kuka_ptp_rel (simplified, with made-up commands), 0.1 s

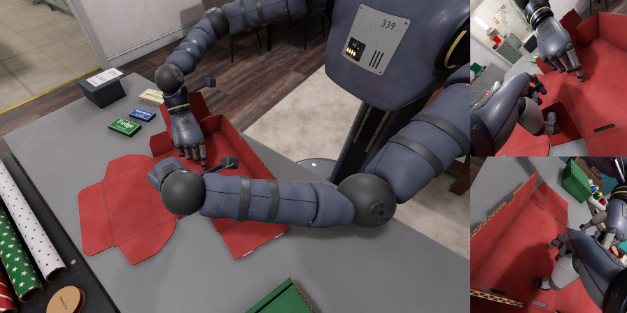R joints 66 43 -75 90 98 -59 -47, 544 -120 17, 1 0 -100, 9 100 0, 48, tips 15 4 124, 15 90 126, 7 44 73, -10 41 64, -21 39 58. L joints 55 6 -37 60 74 -76 -57, 630 -30 42, 2 -21 -98, -9 97 -21, 25, tips 17 -19 107, 16 -75 108, 6 -43 74, -10 -40 66, -22 -39 60. Torso joints 590. Base. Camera 644 338 526, -28 -59 -75, -88 47 -5

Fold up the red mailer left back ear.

R: PTP_REL {A1 -0.02, A2 0.04, A3 0.01, A4 0.05, A5 0.00, A6 0.01, A7 0.00}
R: GRIP(51.5)
L: PTP_REL {A1 -0.32, A2 -0.96, A3 -0.28, A4 -1.40, A5 -0.41, A6 1.06, A7 -0.84}
L: GRIP(26.7)
